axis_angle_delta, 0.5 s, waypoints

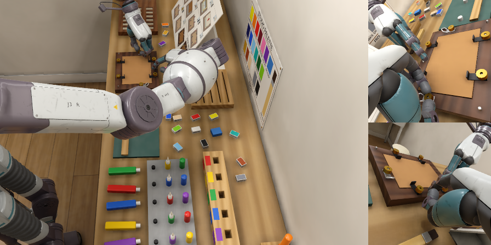R 633 259 13, -11 18 -98, -49 84 22, 0, tips 44 96 117, 40 136 150, 7 50 80. L 553 425 23, 1 -2 -100, -41 91 -2, 2, tips 24 -41 134, 27 -73 136, 9 -54 93. Base. Camera 285 -734 988, 25 60 -76, 94 -34 4

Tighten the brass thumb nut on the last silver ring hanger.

right position: 0.2 -0.4 -1.9; rotation: -0.81 -0.58 0.03 4.9; thumb: 0.1 0.0 0.0; index: -0.2 -2.4 0.6; middle: 0.0 0.0 0.0
left position: 0.2 0.1 -0.2; rotation: 0.00 -0.03 -1.00 2.6; gripper: 0.0; thumb: 0.2 -1.5 -0.7; index: 0.2 1.4 -0.8; middle: 0.0 0.0 -0.7
base: 0.0 0.0 0.0
